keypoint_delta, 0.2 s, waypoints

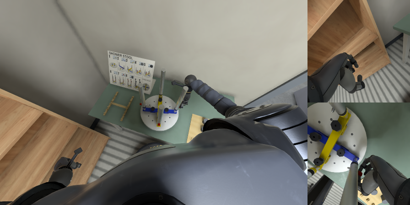R 197 695 316, -15 50 -85, 6 86 50, 5, tips 16 33 106, 18 60 108, 7 45 63, -10 43 56, -22 42 51. L -455 689 -27, 0 100 0, 94 0 -34, 14, tips 17 -27 106, 17 -67 108, 6 -44 74, -10 -40 66, -21 -39 60. Base. Head -20 62. Camera 821, 0 88 47, 100 0 0

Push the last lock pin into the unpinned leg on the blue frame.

R501502500501493495502506502t499493500i499507500m500499503r500499502l501499501 L501499500496501502504501499t499500500i500500500m500500499r500500499l500499500 B500500500 E501500
